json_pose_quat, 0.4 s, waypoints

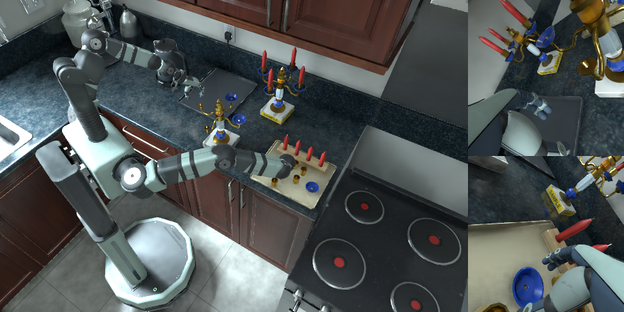R 615 -401 44, -1 0 -100, 82 57 -1, 68, tips 12 -1 105, 20 79 106, 5 79 105, -8 34 55. L 538 104 188, 0 1 -100, -93 36 0, 45, tips 13 -11 104, 20 -68 105, 5 -68 105, -8 -34 56. Base. Camera -92 -902 1212, 40 47 -78, 75 -66 -1
{"right": {"position": [0.615, -0.401, 0.044], "rotation": [0.002, -0.462, -0.887, 0.003], "gripper": 0.068, "thumb": [0.012, -0.001, 0.105], "index": [0.020, 0.079, 0.106], "middle": [0.005, 0.079, 0.105], "ring": [-0.008, 0.034, 0.055]}, "left": {"position": [0.538, 0.104, 0.188], "rotation": [0.004, -0.568, 0.823, 0.003], "gripper": 0.045, "thumb": [0.013, -0.011, 0.104], "index": [0.020, -0.068, 0.105], "middle": [0.005, -0.068, 0.105], "ring": [-0.008, -0.034, 0.056]}, "base": [0.000, 0.000, 0.000]}

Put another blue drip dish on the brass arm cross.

{"right": {"position": [0.616, -0.400, 0.016], "rotation": [0.001, -0.462, -0.887, 0.003], "gripper": 0.062, "thumb": [0.012, 0.001, 0.105], "index": [0.020, 0.077, 0.106], "middle": [0.005, 0.078, 0.105], "ring": [-0.008, 0.034, 0.054]}, "left": {"thumb": [0.013, -0.010, 0.104]}}
